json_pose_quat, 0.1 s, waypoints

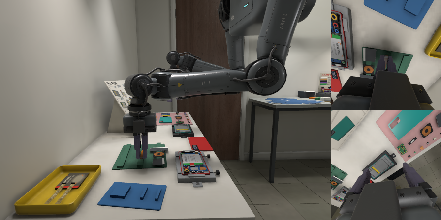R 330 -251 163, 0 0 -100, -50 -87 0, 94. L 455 212 44, 0 0 -100, 100 3 0, 10. Base. Camera 377 775 273, 0 -99 -17, -100 0 -3
{"right": {"position": [0.330, -0.251, 0.163], "rotation": [0.002, 0.966, -0.259, 0.000], "gripper": 0.094}, "left": {"position": [0.455, 0.212, 0.044], "rotation": [0.001, 0.697, 0.717, 0.000], "gripper": 0.010}, "base": [0.000, 0.000, 0.000]}

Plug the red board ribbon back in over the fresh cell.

{"right": {"position": [0.329, -0.250, 0.163]}, "left": {"position": [0.374, 0.228, 0.058], "rotation": [0.001, 0.696, 0.718, 0.000], "gripper": 0.009}, "base": [-0.001, 0.000, 0.000]}
